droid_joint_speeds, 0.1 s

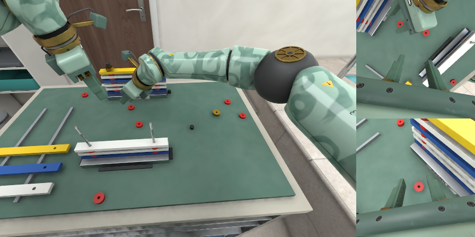R joints 105 -2 -107 60 -88 40 -11, 632 150 71, 34 58 -74, 87 -49 1, 44. L joints 104 43 -72 103 -129 122 -43, 520 181 188, 16 -13 -98, -88 -47 -8, 44. Torso joints 269. Base. Head -4 46. Camera 175 -5 424, 69 -5 -73, -7 -100 0

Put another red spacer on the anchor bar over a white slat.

[0.01, 0.01, 0.00, 0.02, -0.01, -0.01, 0.02, 0.60, -0.05, 0.10, 0.02, -0.54, -0.15, -0.24, 0.13, 0.60, 0.000, 0.000, 0.000, 0.00, 0.00, 0.00]
